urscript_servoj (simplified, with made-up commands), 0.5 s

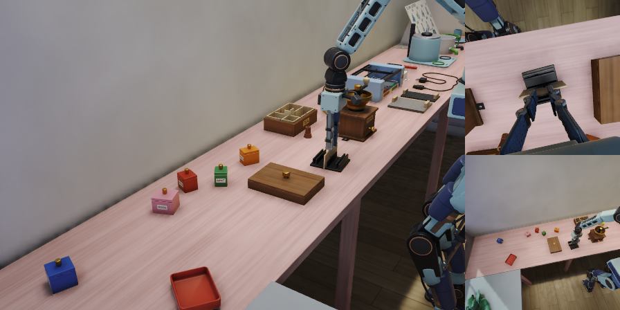R joints -34 45 6 102 -8 34 42, 421 311 852, 0 0 -100, -4 100 0, 27. Torso joints 400. Base. Camera -99 1704 1504, 50 -75 -43, -84 -54 -3
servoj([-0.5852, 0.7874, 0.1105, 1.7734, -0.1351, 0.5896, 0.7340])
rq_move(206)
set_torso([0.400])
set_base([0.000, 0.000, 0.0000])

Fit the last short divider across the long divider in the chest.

servoj([-0.5085, 0.6839, 0.1519, 1.7542, -0.1454, 0.7235, 0.5961])
rq_move(255)
